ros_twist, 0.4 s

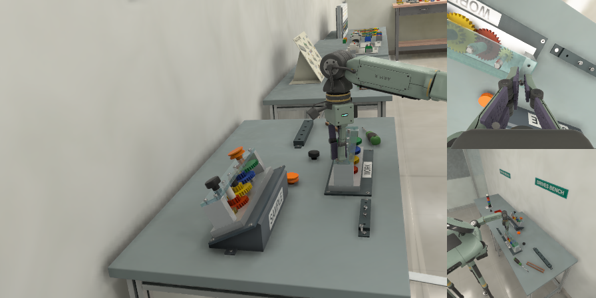R 666 132 113, 0 0 -100, -16 99 0, 8. Base. Camera 915 1337 568, 5 -95 -32, -99 -2 -11

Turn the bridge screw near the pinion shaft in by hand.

twist: {linear: {x: 0.006, y: 0.011, z: 0.000}, angular: {x: 0.00, y: 0.01, z: -2.20}}
gripper: {position: 0.000}
cmd_vel: {linear: {x: 0.000, y: 0.000}, angular: {z: 0.000}}
